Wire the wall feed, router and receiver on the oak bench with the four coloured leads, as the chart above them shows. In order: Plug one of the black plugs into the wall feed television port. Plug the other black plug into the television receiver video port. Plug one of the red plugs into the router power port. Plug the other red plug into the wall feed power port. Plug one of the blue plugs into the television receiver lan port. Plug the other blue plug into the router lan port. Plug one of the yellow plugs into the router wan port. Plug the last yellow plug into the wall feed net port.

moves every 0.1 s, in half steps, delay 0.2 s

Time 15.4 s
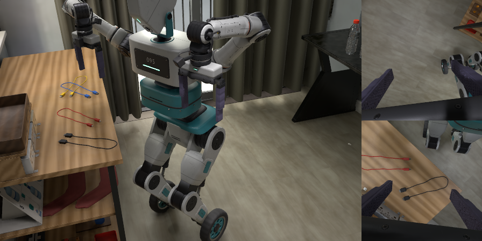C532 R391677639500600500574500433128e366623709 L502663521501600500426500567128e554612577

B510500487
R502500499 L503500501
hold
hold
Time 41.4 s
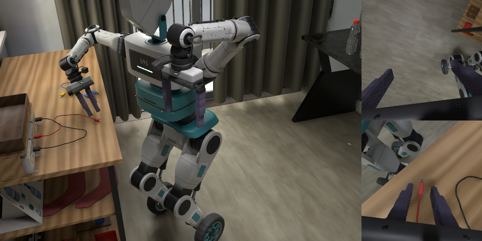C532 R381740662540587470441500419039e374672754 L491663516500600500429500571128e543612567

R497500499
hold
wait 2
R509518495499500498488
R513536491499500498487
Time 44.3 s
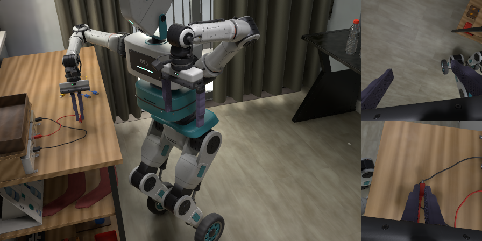C532 R370731631508587452401501484011e360665738 L491663516500600500429500571128e543612567

R464502417498570501500
R463502415498572501500
R463500415498574501500
R463502415500574500500e498488344
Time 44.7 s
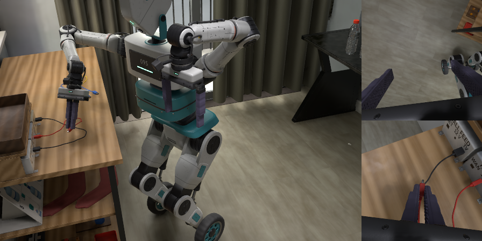C532 R362732611480587455409500542011e348658706 L491663516500600500429500571128e543612567

R461504416501572502500e512492350
R462506421499570503500e527500358
R458516434498560501500
R450528450498546501500
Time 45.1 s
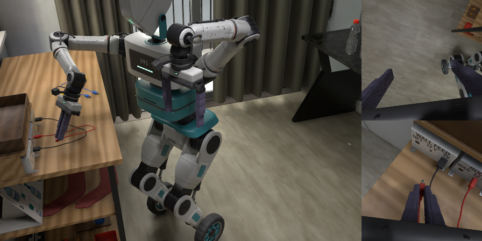C532 R354732594461587470439500579011e349657681 L491663516500600500429500571128e543612567

R452532469498530501500
R460530485498516501500
R475520495
hold
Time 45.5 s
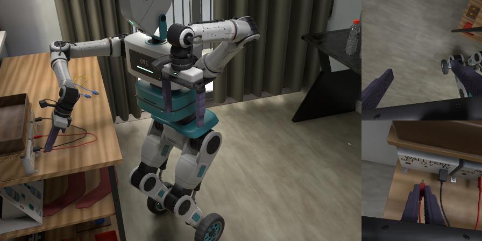C532 R345737583453587485471500596011e355661662 L491663516500600500429500571128e543612567

hold
hold
R486502499502502499500
R472504495
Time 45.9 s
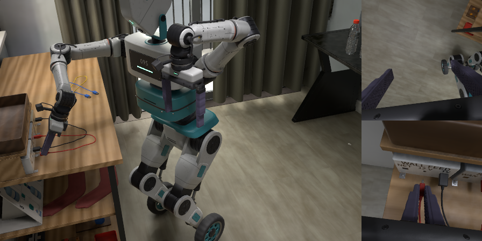C532 R342739582452587486473501596011e355662662 L491663516500600500429500571128e543612567

R472504495
R477502495
R481500494
R481498494501500502500
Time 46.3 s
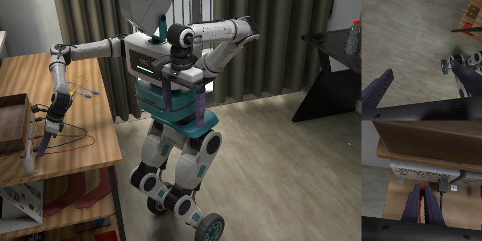C532 R338740581452587487474500597011e355663661 L491663516500600500429500571128e543612567

R474500494
R474500494
R475502495
R485500497
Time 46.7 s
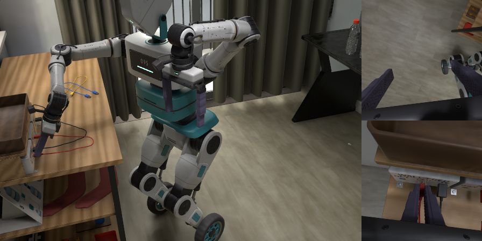C532 R335740580453588488474499596011e355664661 L491663516500600500429500571128e543612567

R493500499
R503500501
R504500503
R504500503
